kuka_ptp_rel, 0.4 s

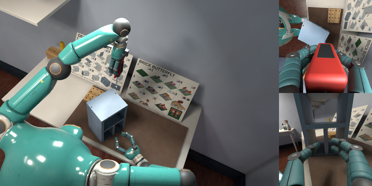R joints 63 84 -115 122 58 54 80, 323 -175 106, 45 89 -1, 89 -45 0, 30, tips 0 -24 145, 12 23 146, -12 23 146. L joints 142 13 -92 23 -52 116 45, 470 -59 489, -2 1 -100, 100 -1 -2, 35, tips 0 25 144, 12 -27 146, -12 -27 146. Torso joints 471. Base. Camera -184 -345 1284, 58 13 -80, 40 -91 13

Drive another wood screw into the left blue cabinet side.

R: PTP_REL {A1 -0.03, A2 0.02, A3 -0.04, A4 -0.10, A5 -0.11, A6 0.13, A7 0.11}
L: PTP_REL {A1 -0.56, A2 2.14, A3 0.39, A4 5.45, A5 0.40, A6 -2.33, A7 2.59}
L: GRIP(20.3)
